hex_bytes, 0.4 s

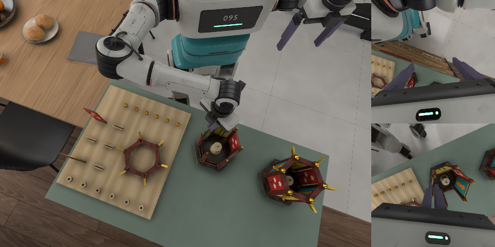R 136 753 255, 0 100 0, 64 0 -77, 8. L 422 589 504, 0 100 0, 99 0 16, 128. Base. Camera 1772, 5 94 33, 100 -5 0

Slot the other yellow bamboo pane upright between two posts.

6346F963B7F9800955EDD800800800800800800000800800800
